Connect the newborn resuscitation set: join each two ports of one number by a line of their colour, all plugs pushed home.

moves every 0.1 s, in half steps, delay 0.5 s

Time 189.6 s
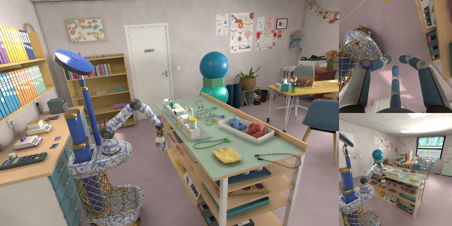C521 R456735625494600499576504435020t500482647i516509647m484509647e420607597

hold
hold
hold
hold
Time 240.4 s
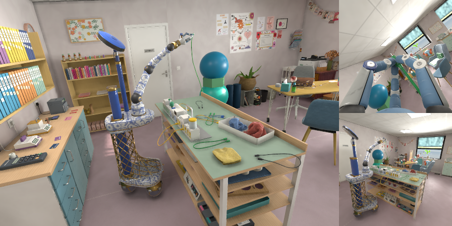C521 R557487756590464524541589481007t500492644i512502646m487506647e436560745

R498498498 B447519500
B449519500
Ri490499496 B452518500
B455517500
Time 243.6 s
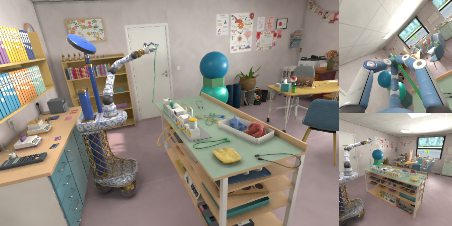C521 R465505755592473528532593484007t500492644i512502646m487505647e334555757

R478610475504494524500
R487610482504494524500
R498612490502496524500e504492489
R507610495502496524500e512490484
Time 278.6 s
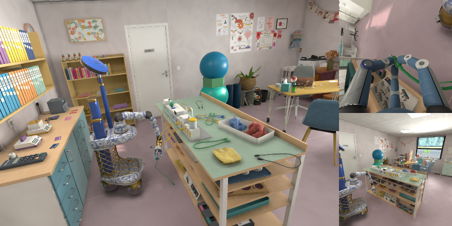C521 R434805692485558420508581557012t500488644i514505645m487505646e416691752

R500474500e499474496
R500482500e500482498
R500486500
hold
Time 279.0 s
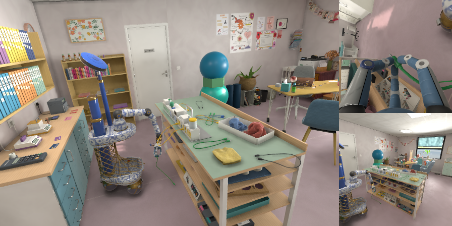C521 R434796692485558420508581557012t500488644i514506645m487505646e416683752

hold
hold
Rm508499497
B499499500
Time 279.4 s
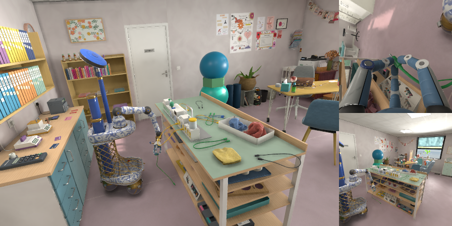C521 R434790692485558420508581557012t500488644i514506645m487505646e416677752

B493495500
B482488500
B471482500
R500498498 B466478500
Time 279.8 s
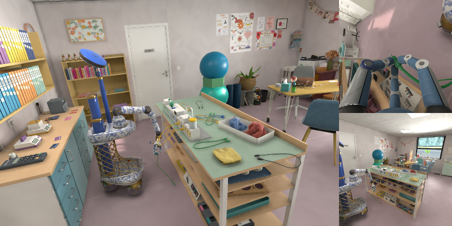C521 R433789692485558420508581557012t500488644i514506645m487505646e416676752

B466478500
B473482500
R500498500 B483489500
hold
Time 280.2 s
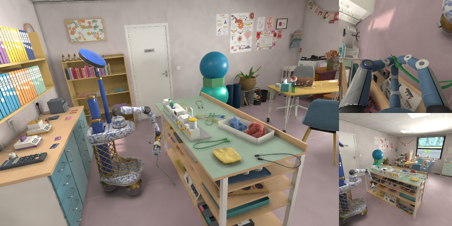C521 R431789689485558420508582557012t500488644i514506645m486505646e414676749

hold
hold
Rm509500496
hold
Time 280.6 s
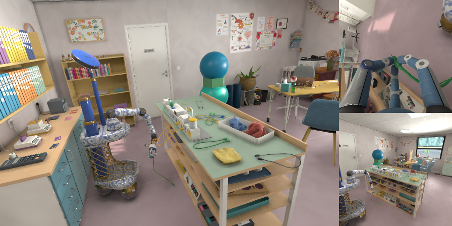C521 R420789676485558420509581558012t500488644i514506645m486505646e403676736

hold
Rm508499497
hold
hold
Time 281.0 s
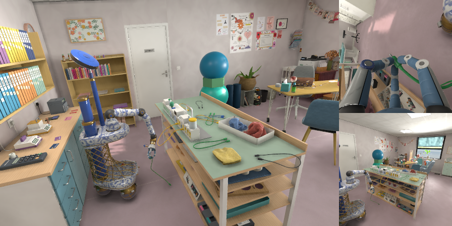C521 R419789675485558420508581557012t500488644i514506645m486505646e401676735

R503500504
R504496510500498500500
R503476508
R500448502502498500500
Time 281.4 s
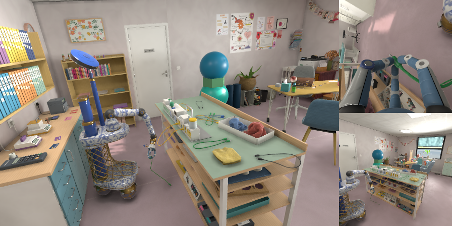C521 R419789675485558420508581557012t500488644i514506646m487506646e401676735

R500420500507490503500
R500398500513480504500
R500386502521472505500
R499384506525464506500
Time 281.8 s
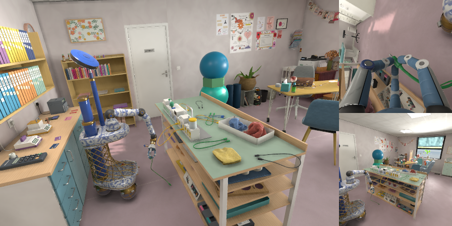C521 R419789675485558420508581558012t500488644i514506646m487506646e401676735

R501386520524460508500
R506392536523458506500
R512398549521456505500
R515402556521456503500
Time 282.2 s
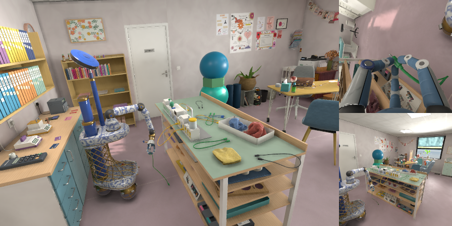C521 R420773676492562422502578562012t500488644i514506646m487506646e400657739

R518406562518456499500
R519410566516454497500
R519412568515454495500
R519412568515454493500
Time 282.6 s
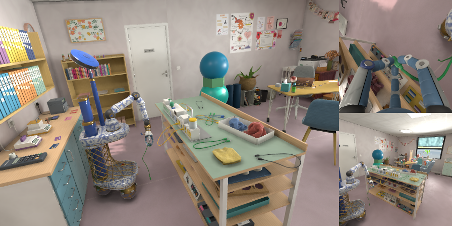C521 R421751680508575434482566573012t500488644i514506646m487506646e390625741

R520412570513454494500
R522414571513452492500
R524416569513452490500m508498496
R524416571510452488500i491498496
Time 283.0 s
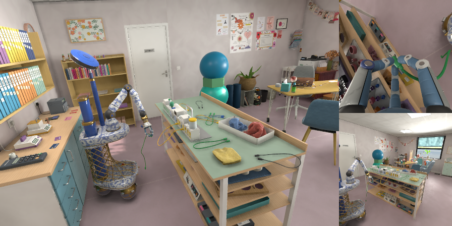C521 R426728695531584456453554570012t500488644i514506646m487506646e372602736

R528416572510454484500
R532418572509454482500
R540422570509454480500
R550428567507456481500m508499497
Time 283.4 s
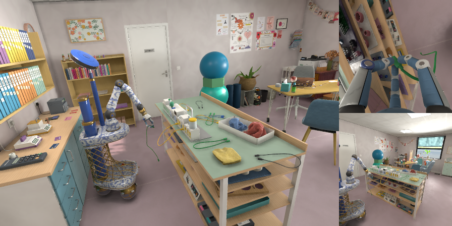C521 R430711709546586476435550557012t500488644i514506646m487506646e356587723

R567448560506456477500
R585468551508458474500e546520547
R593492537506464473500
R581518525504470477500
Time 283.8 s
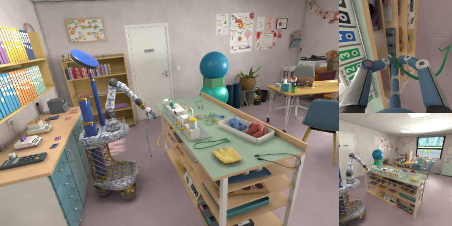C521 R437692726559581502424555535012t500488644i514506646m487506645e345581713

R551536512504482485500
R520546501t500499501
R504532497
hold
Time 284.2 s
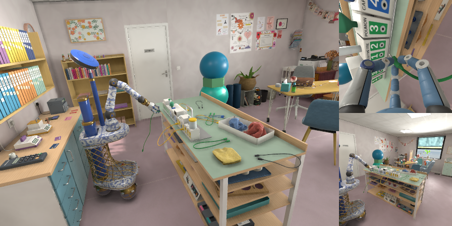C521 R452679742567568530427567510012t500488644i514506646m487506646e349583716

R498502498
hold
hold
hold
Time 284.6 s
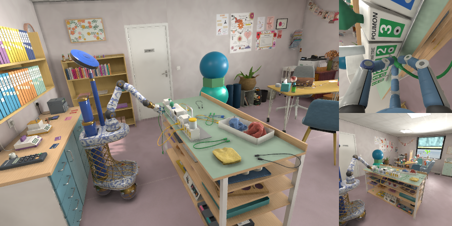C521 R464685746569560541434575502012t500488644i514506646m487506646e362591726

hold
hold
hold
Rm507498497
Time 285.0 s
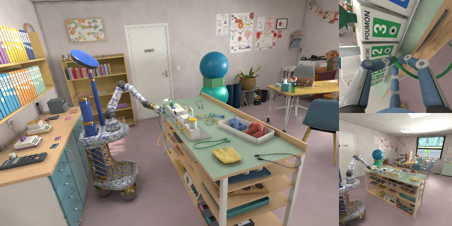C521 R463686746569560541434575502012t500488645i514506646m487506646e363591727

hold
hold
Rt500501500
hold
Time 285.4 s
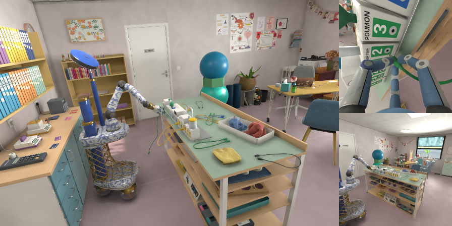C521 R464686746569560541434575502012t500488645i514506646m487506646e363591727

hold
hold
hold
hold
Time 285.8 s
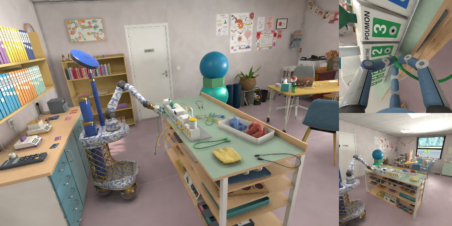C521 R464686746569560541434575502012t500487645i514506646m487506646e363591727

hold
hold
Rt500500499
hold
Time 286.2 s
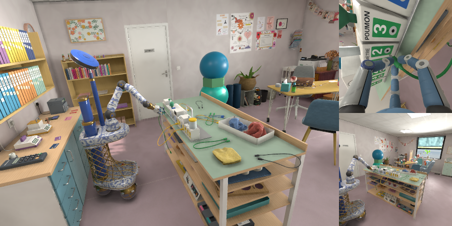C521 R464686746569560541434575502012t500488645i514506646m487506646e363591727

hold
Rm507499497
hold
hold
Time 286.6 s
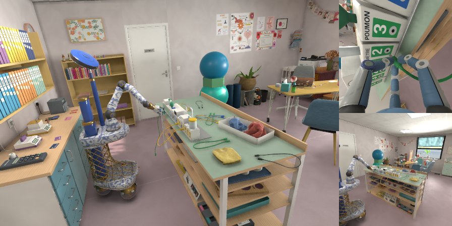C521 R464686746569560541434575502012t500488645i514506646m487506646e363591727

hold
hold
hold
hold
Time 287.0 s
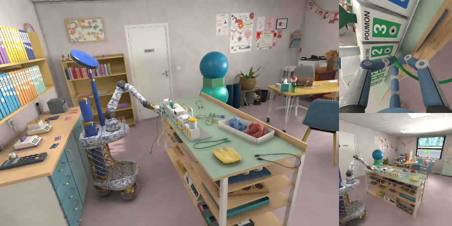C521 R464686746569560541434575502012t500488644i514506646m487506646e363591727

hold
hold
Ri492497496
hold
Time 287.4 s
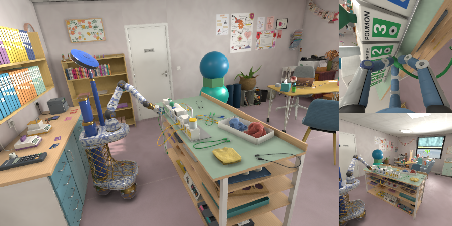C521 R464686746569560541434575502012t500488644i514506646m487506646e363591727

hold
Ri491498496
hold
hold
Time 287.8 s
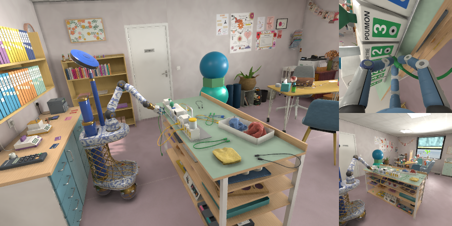C521 R464686746569560541434575502012t500488644i514506646m487506646e363591727

hold
hold
hold
hold
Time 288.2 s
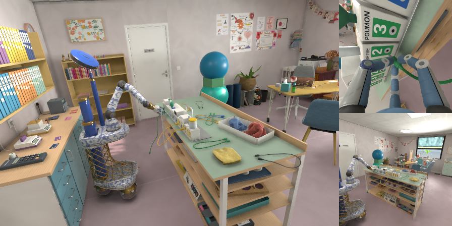C521 R464686746569560541434575502012t500488644i514506645m487506646e363591727

hold
hold
hold
hold
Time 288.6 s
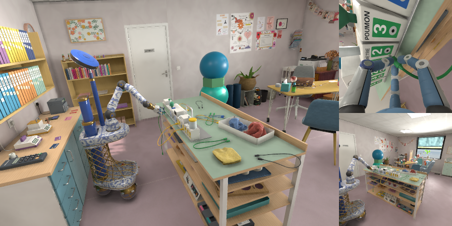C521 R464686746569560541434575502012t500488644i514506645m487506646e363591727

hold
hold
hold
hold
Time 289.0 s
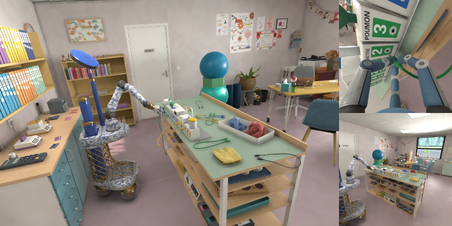C521 R464686746569560541434575502012t500488644i514506645m487506646e363591727

R502500502499498506500
R502498502496496513500t500503499i487496494m511496495
R504496501493496519500t500504499i486495493m512495494
R506494501493496521500
